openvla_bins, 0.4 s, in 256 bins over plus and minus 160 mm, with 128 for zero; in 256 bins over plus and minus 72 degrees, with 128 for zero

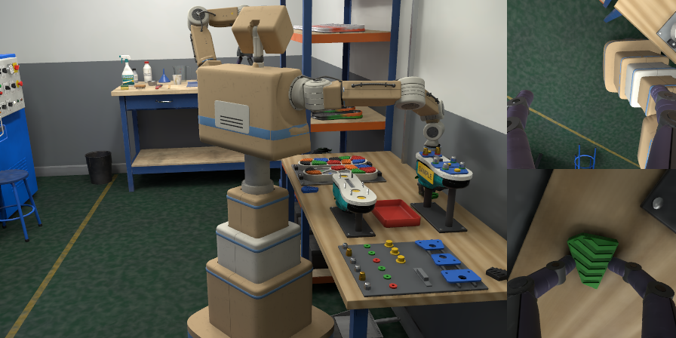R 650 86 1793, 2 95 30, -83 19 -52, 34, tips 0 -25 146, 0 25 146. L -37 -421 2237, 2 95 30, 68 20 -70, 126, tips 0 75 146, 0 -74 147. Base. Camera 649, -2 -95 -30

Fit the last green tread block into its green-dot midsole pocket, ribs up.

122 102 129 128 131 129 38 128 128 128 128 128 128 128 128 128 128 128 128 255 128 128 128 128 128 128 128 128 128
